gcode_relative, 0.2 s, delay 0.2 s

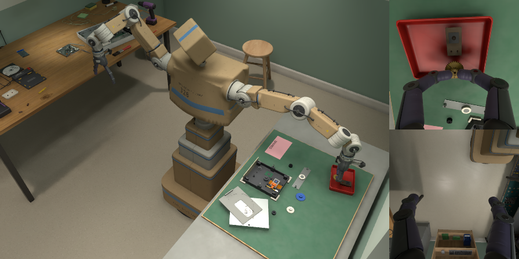R 309 -468 268, 0 0 -100, 0 100 0, 126, tips 0 -74 146, 0 74 147. L 33 811 55, 0 0 -100, 95 30 0, 7, tips 0 13 130, 0 -11 130. Base. Camera 1236 888 1386, -56 -44 -70, -60 80 -2

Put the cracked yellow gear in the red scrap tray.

T2 G91 G1 X0.0 Y0.6 Z-7.1 A0.0 B0.0 C0.0 S3.1
